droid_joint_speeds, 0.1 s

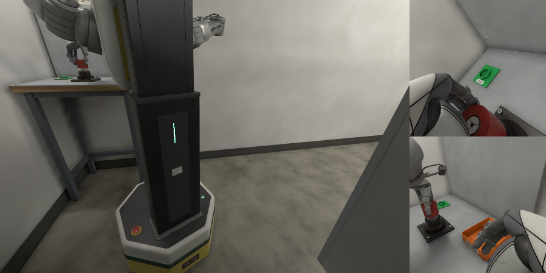R joints 85 79 -65 127 -95 45 -101, 485 -78 1053, -9 59 -81, 99 17 2, 66, tips 12 10 134, 25 92 135, 7 92 135, -11 44 71. L joints 123 54 -124 115 80 -71 126, 666 226 987, -1 1 -100, -70 -71 0, 48, tips 13 -20 134, 25 -84 135, 6 -83 135, -11 -77 131. Torso joints 613. Base. Camera -693 218 1022, 74 -51 -43, -56 -83 1

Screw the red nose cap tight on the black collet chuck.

[-0.01, 0.00, 0.00, 0.00, 0.00, -0.01, 0.00, 0.36, 0.000, 0.000, 0.000, 0.000, 0.000, 0.000, 0.000, 0.000, 0.000, 0.000, 0.000, 0.000, -0.13, 0.57, -0.05, 0.18, -0.70, 1.15, -1.69, 0.68, 0.000, 0.000, 0.000, 0.000, 0.000, 0.000, 0.000, 0.000, 0.000, 0.000, 0.000, 0.000, 0.002, 0.000, 0.000, 0.00]
